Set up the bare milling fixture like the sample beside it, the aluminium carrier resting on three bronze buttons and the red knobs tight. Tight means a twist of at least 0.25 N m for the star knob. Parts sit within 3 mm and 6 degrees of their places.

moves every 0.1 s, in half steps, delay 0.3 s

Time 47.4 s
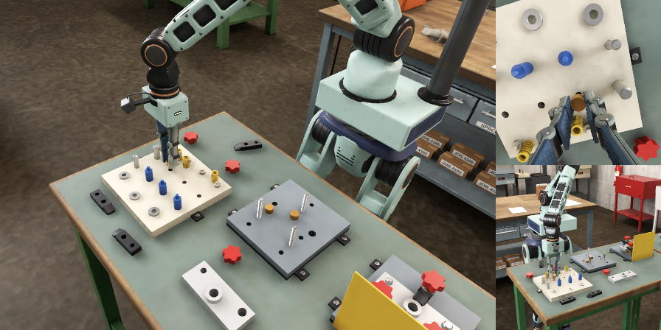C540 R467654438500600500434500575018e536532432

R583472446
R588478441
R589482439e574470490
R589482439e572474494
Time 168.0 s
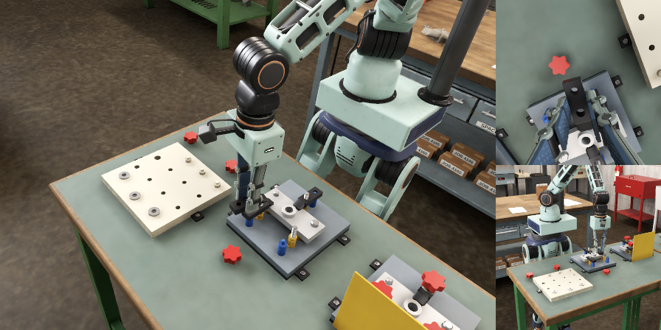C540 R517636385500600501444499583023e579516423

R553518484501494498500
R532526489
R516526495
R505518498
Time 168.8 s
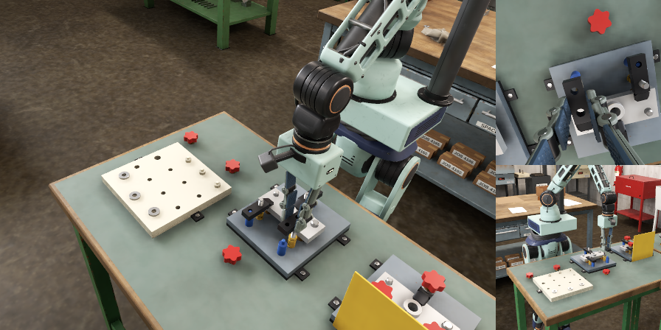C540 R535641379500600501434499575023e586515424

R498506499
R498514499
R498516499
R500514500
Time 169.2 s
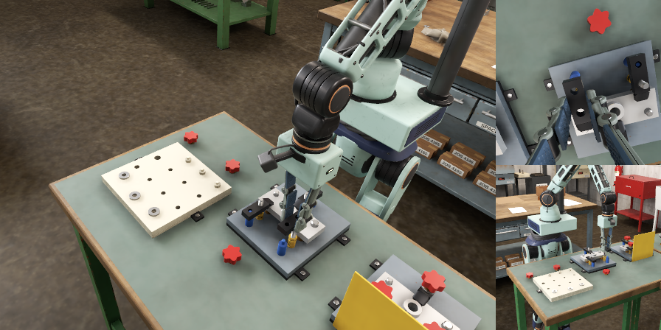C540 R535641380500600501434499575023e586514424

R500512500498500499500
R500510500
hold
hold
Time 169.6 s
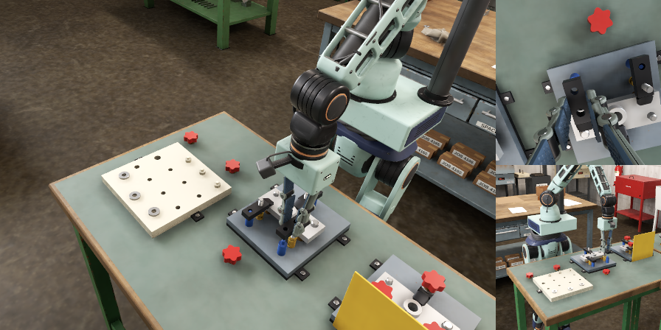C540 R535645379500600501434499575023e585516422

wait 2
R500506500
R500514500
R500522500
R500526500
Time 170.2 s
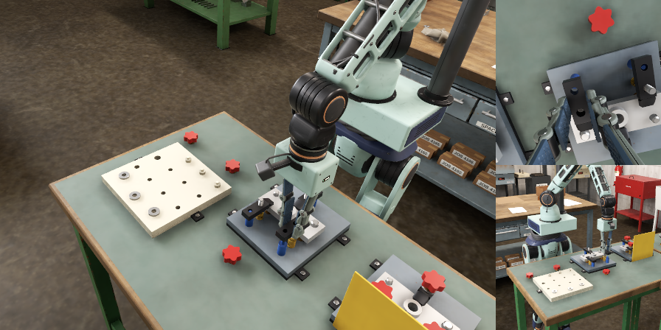C540 R535646379500600500434500575023e585516421

R500522500e501514485
R500514500e504510488
Re500504496
hold
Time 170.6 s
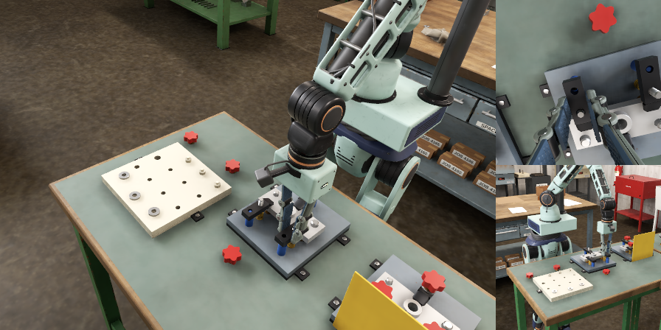C540 R535651379500600500434500575023e584519418

hold
R500502500500500500517
hold
hold
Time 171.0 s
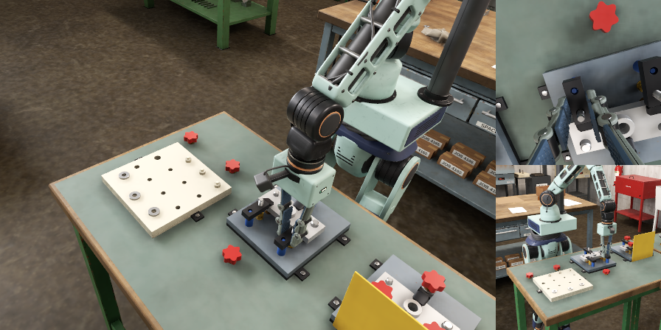C540 R535652379500600500434500575023e584520418

hold
hold
hold
R500490500
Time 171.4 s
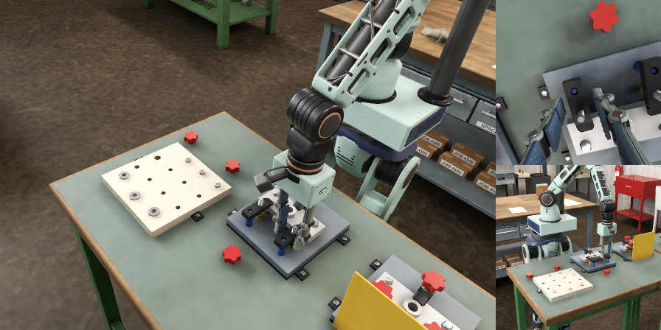C540 R535653379500600501434500575040e584520417

R500478500
R500460500
R496450503500500500506
R479454507
R457468514
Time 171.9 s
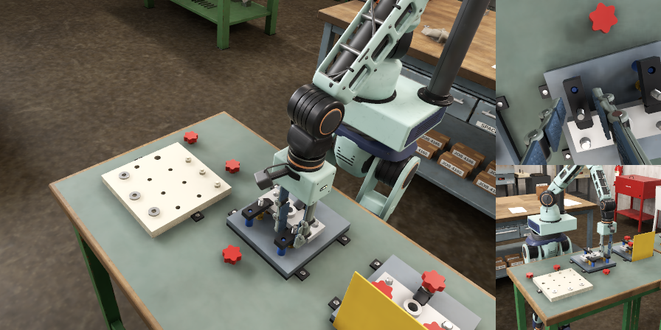C540 R535650379500600500434500575040e584519419

R429488520
R413506526
R403518528
R401524528
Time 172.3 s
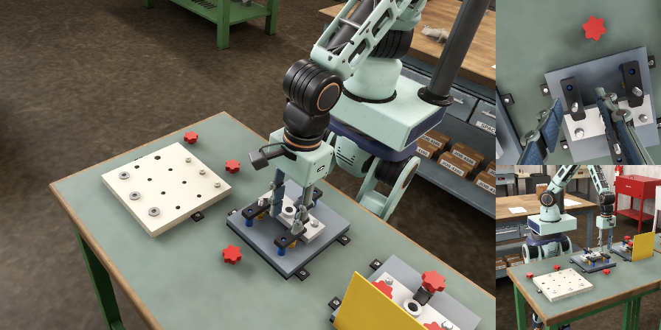C540 R530641381500600500434500575046e584515423

R401524528e440536481
R402524529
R402524529
R401524528
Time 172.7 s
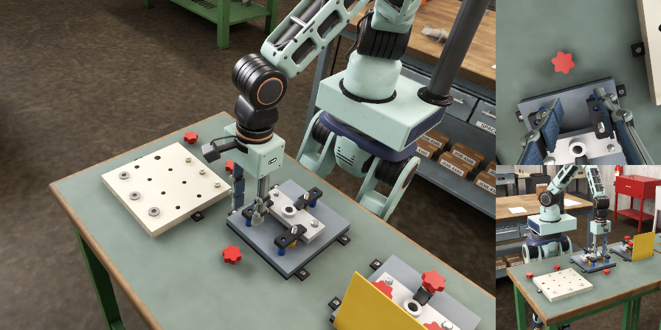C540 R507645388501600501434500575046e567522419

R402524529
R405522528
R413520526
R425518520
